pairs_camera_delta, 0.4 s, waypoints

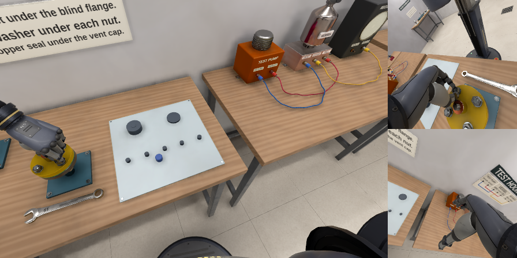R 215 -258 317, 0 61 79, -17 -78 60, 96, tips 15 -12 123, 21 106 124, 4 106 125, -13 107 122, -28 104 102. L -402 86 525, -3 62 78, -95 -26 17, 4, tips 16 -34 124, 15 -63 125, 7 -45 62, -10 -42 56, -22 -41 51. Camera 602, 0 -61 -79

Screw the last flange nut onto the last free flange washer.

R: position x=+0 y=+0 z=+0 | L: position x=+0 y=+1 z=+2 rotation rx=-0.8 ry=+10.8 rz=+13.6 grip=-4 thumb thumb_x=+1 thumb_y=-10 thumb_z=-4 index index_x=+2 index_y=+14 index_z=-4 middle middle_x=+0 middle_y=+0 middle_z=+0 ring ring_x=+0 ring_y=-1 ring_z=+0 little little_x=+0 little_y=+0 little_z=+0
